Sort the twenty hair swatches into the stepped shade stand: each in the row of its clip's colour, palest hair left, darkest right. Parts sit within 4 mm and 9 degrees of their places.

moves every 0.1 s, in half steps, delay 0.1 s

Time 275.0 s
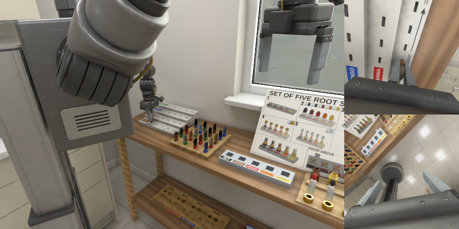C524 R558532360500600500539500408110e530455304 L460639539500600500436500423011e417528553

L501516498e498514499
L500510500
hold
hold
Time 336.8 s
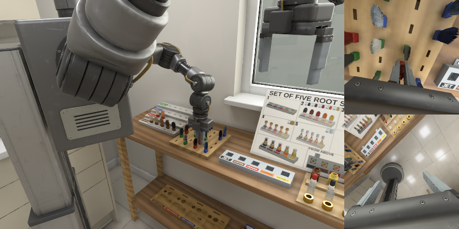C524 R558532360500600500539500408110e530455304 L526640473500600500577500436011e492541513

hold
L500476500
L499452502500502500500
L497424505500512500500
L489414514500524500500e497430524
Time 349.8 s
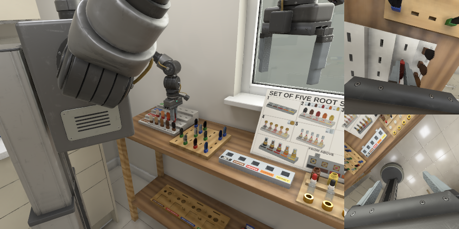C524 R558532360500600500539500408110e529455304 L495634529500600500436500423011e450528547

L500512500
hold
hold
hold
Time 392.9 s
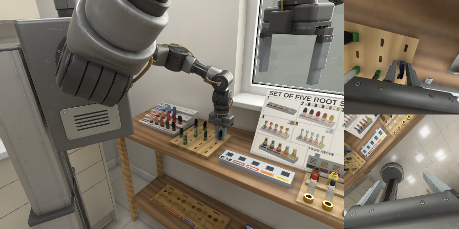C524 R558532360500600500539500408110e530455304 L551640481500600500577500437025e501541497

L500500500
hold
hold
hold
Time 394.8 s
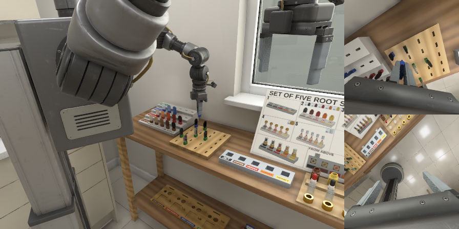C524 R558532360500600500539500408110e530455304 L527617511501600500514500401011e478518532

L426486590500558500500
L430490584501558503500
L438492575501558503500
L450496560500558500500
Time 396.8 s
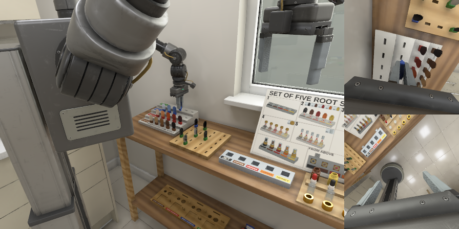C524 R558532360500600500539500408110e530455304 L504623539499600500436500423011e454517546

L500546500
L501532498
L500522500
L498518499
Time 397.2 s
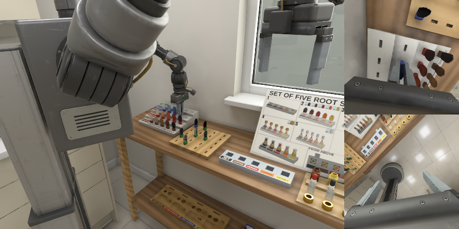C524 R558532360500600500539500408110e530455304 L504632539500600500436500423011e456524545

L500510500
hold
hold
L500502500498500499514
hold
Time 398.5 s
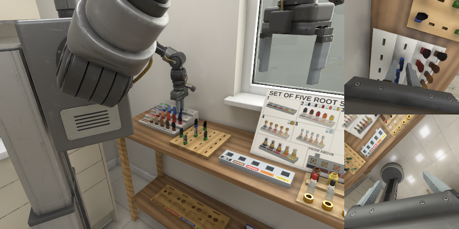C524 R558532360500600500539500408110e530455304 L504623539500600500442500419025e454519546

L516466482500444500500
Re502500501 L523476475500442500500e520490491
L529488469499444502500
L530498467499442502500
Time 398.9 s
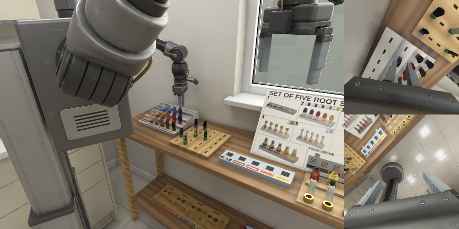C524 R558532360500600500539500408110e530455304 L507617536501600500471501404025e455517546

L530506467500442500500
L529510469500442500500
L529512469500442500500
L528514468500442500500
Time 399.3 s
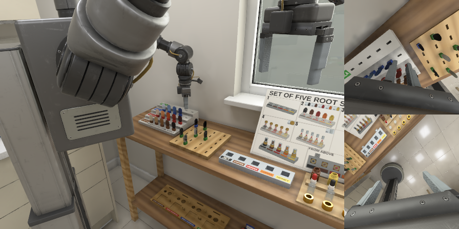C524 R558532360500600500539500408110e530455304 L513617530500600500510500401025e461519543

L529516469501442498500
L528516471500444500500
L528516471500444500500
L525520471500442500500
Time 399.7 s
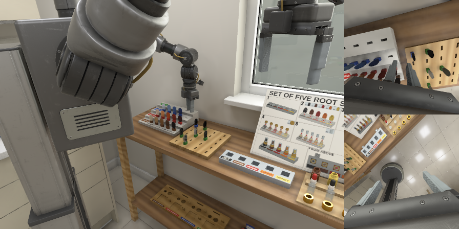C524 R558532360500600500539500408110e530455304 L519620524500600500548500412025e467524539

L524520473501448498500
L518520479500462500500
L515518484500478500500e516510486
L509516489e517506487
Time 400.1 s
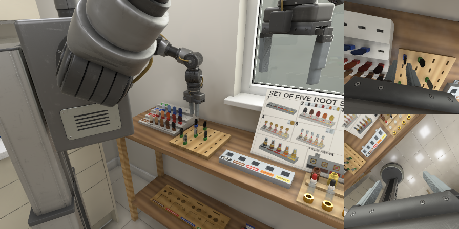C524 R558532360500600500539500408110e530455304 L523624518500600500575500434025e472529536

L507510493
hold
L500504500
hold
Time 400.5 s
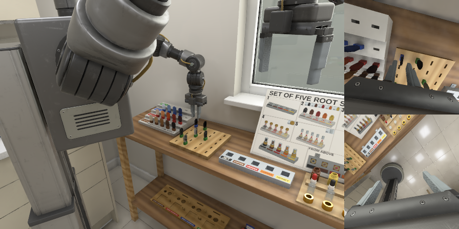C524 R558532360500600500539500408110e530455304 L525627517500600500577500437025e474530534

hold
hold
L501528498
L501556498
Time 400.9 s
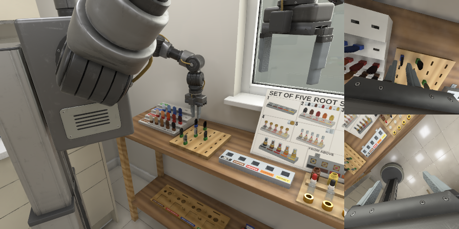C524 R558532360500600500539500408110e530455304 L525627517500600500577500436025e474531534

L498566499
L499552502
L500532500
L500518500
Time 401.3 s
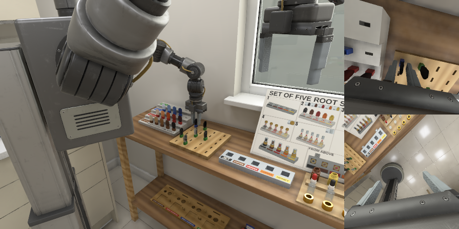C524 R558532360500600500539500408110e530455304 L525638517500600500577500436025e475537531

L500506500
hold
hold
L500500500500500500475
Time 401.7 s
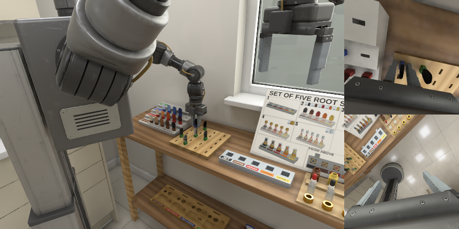C524 R558532360500600500539500408110e530455304 L525640517500600500577500436025e475538531

hold
L500500500
hold
hold
hold
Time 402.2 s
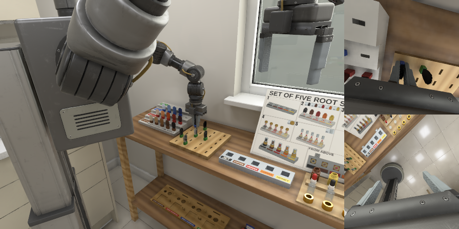C524 R558532360500600500539500408110e530455304 L525640517500600500577500436011e475538531

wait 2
L500478500
L500454500
L500440500500512500500
L497446501500526500500
L498452503500540500500
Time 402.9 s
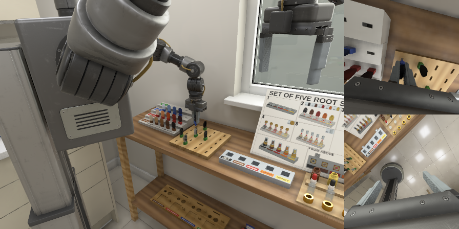C524 R558532360500600500539500408110e530455304 L525633517500600500576500435011e474534533

L495460508500550500500
L491464511499556502500
L488468516500558500500
L483470520500558500500e486464515
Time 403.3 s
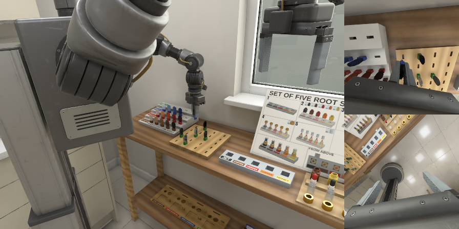C524 R558532360500600500539500408110e530455304 L524625518500600500551500414011e473527535

L481474523500558500500e481464514
L479474525499558502500
L478476527499556502500
L478480527500558500500
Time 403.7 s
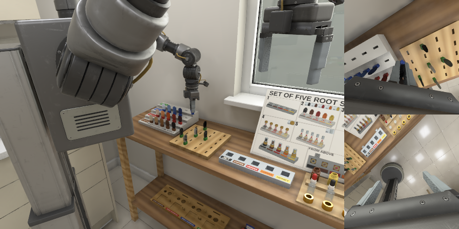C524 R558531360500600500539500408110e530455304 L520619522500600500514500401011e469520538

L478482527500558500500
L478484527500558500500
L478488527500558500500
L479492525500558500500
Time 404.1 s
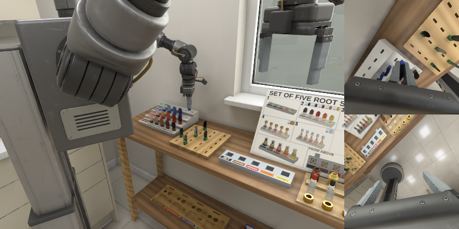C524 R558532360500600500539500408110e530455304 L516616528500600500475500403011e465516541

L483496520500556500500
L488500516500544500500
L492502509500530500500
L497504505500516500500
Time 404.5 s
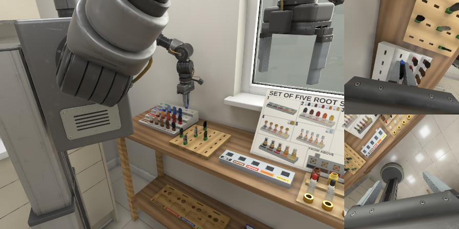C524 R558532360500600500539500408110e530455304 L513615532500600500441500419011e461514543

L499502502
hold
hold
hold
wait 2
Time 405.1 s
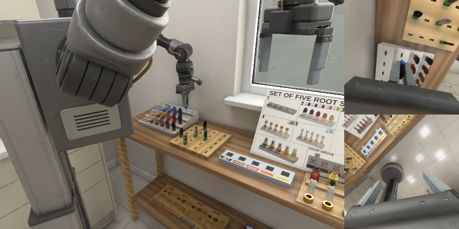C524 R558532360500600500539500408110e530455304 L512615533500600500436500423011e461514543

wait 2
L500530500
L499558497
L498572499
L500562500e514534492
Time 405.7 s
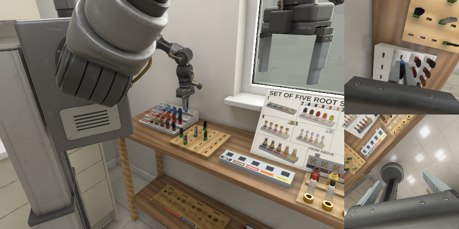C524 R558532360500600500539500408110e530455304 L512622532500600500436500423011e462517542

L500546500
L500532500
L500520500
L498518499
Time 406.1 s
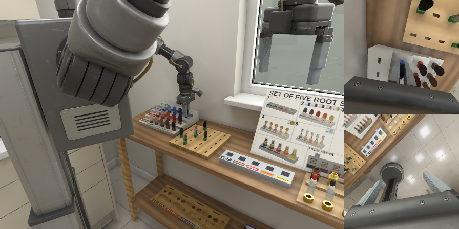C524 R558532360500600500539500408110e530455304 L512631533500600500436500423011e464523541

L500510500
hold
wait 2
L500500500500500500514
hold
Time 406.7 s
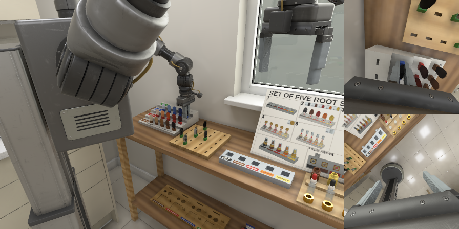C524 R558532360500600500539500408110e530455304 L512633532500600500436500423011e465525540

hold
hold
L500488500
L500466500
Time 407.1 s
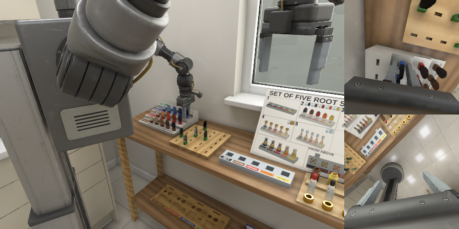C524 R558532360500600500539500408110e530455304 L512633533500600500436500423025e465525540

L501442498500494500500
L499430497500482500500
L501436487500466500500
L504452472500454500500
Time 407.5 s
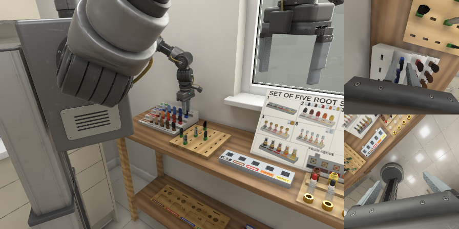C524 R558532360500600500539500408110e530455304 L513623532501600500440500420025e463519542

L511472457499446502500
L514488448499442502500
L514500445499442502500
Re502500501 L512506444500442500500e529510485
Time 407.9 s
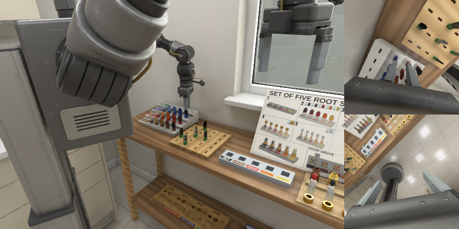C524 R558532360500600500539500408110e530455304 L514617525500600500470500404025e464517541

L512510444500442500500
L514512445500442500500
L514512445500442500500
L514512445500442500500
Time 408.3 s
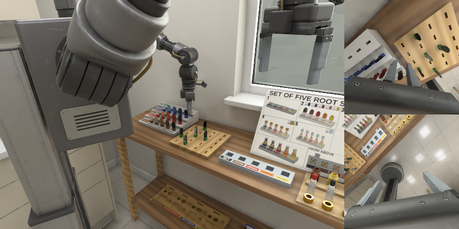C524 R558532360500600500539500408110e530455304 L517618514500600500510500400025e469520538

L512512444500442500500
L511514445500442500500
L513514446500442500500
L513518446500442500500
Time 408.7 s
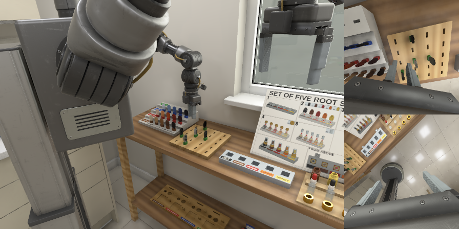C524 R558532360500600500539500408110e530455304 L519621503500600500548500412025e475524534

L511518453500450500500
L509520460500462500500
L508518469500476500500
L504516479
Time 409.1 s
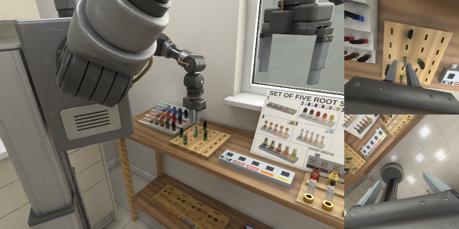C524 R558532360500600500539500408110e530455304 L521624494500600500574500433025e480529529

L503510488
L502506494
hold
L500502500
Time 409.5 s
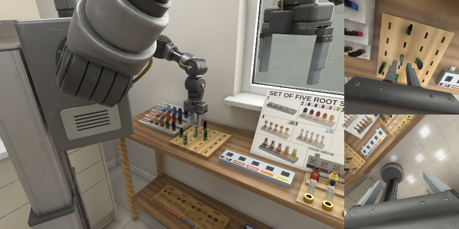C524 R558532360500600500539500408110e530455304 L522627491500600500577500437025e482532527

hold
hold
hold
L500528500e503512495
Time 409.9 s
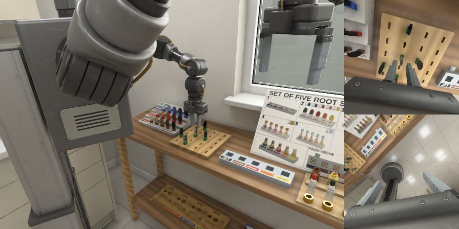C524 R558532360500600500539500408110e530455304 L522627491500600500577500437025e482532527

L500556500e505530489
L497566501
L500550500
L500534500
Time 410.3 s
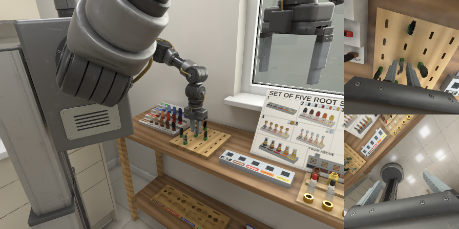C524 R558532360500600500539500408110e530455304 L522636491500600500577500437025e482536525

L500518500
L500508500
hold
hold
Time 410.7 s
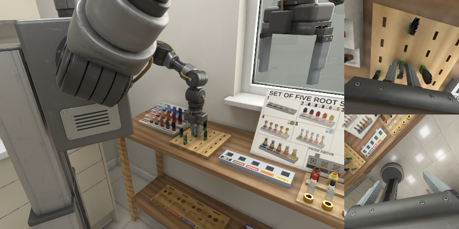C524 R558532360500600500539500408110e530455304 L522640491500600500577500437025e482540524

L500498500500500500475
hold
L500500500
hold
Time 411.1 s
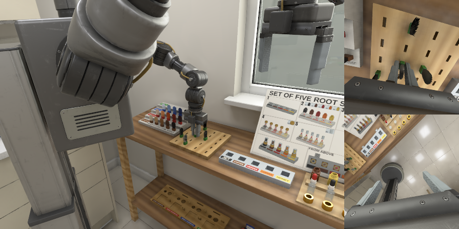C524 R558532360500600500539500408110e530455304 L522640491500600500577500437012e482540524

hold
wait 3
L500478500
L500452500500502500500
L499422502498512499500
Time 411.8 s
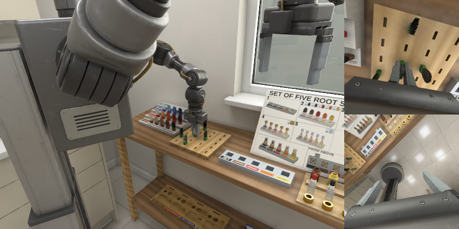C524 R558532360500600500539500408110e530455304 L522638491500600500577500437011e482539524

L493410507500522500500
L485404524500536500500
L475414543500544500500
L463436569499550502500e448440548
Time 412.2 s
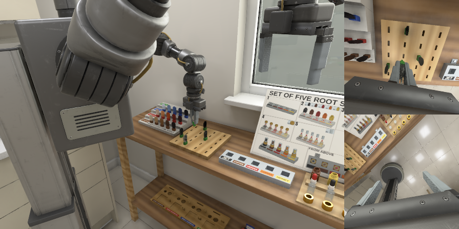C524 R558532360500600500539500408110e530455304 L520620493501600500565500424011e480528529

L454462587499552502500
L450480596499552502500
L448488600500552500500
L451492599500550500500
